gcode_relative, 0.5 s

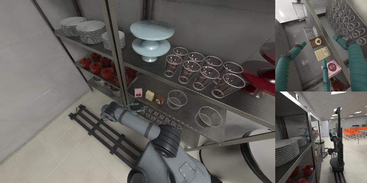R 321 390 812, 74 -55 -38, -54 -17 -82, 109. Base. Camera 1 209 1601, 49 32 -81, 55 -84 0

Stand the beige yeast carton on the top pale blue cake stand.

G91 G1 X36.8 Y4.1 Z-4.1 A-14.4 B-1.8 C14.2 S106.2
